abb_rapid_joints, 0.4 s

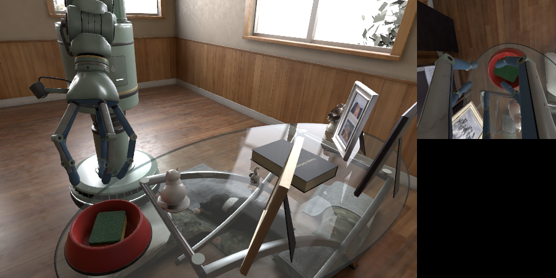R joints 16 28 -1 9 -9 12 -126, 742 -232 719, 39 -20 -90, -37 86 -36, 73, tips 0 -43 192, 41 -13 191, 25 34 191, -25 34 191, -41 -13 192. Torso joints 65. Camera 1206 -314 1013, -72 54 -44, 59 81 4
MoveAbsJ [16.3,27.6,-0.5,8.6,-8.7,12.4,-125.9], vmax, fine, tool0;
g_MoveTo 72.6;
Set_thumb [0.0,-42.8,191.6];
Set_index [40.5,-13.2,191.3];
Set_middle [24.8,34.2,191.0];
Set_ring [-24.9,34.3,191.2];
Set_little [-40.5,-13.2,191.5];
Set_torso [64.8];

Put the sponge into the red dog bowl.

MoveAbsJ [16.6,27.1,-0.8,8.5,-8.2,13.1,-126.3], vmax, fine, tool0;
g_MoveTo 73.0;
Set_thumb [0.0,-43.4,191.6];
Set_index [40.4,-12.8,191.3];
Set_middle [25.4,34.2,191.1];
Set_ring [-25.3,34.4,191.2];
Set_little [-40.8,-13.0,191.5];
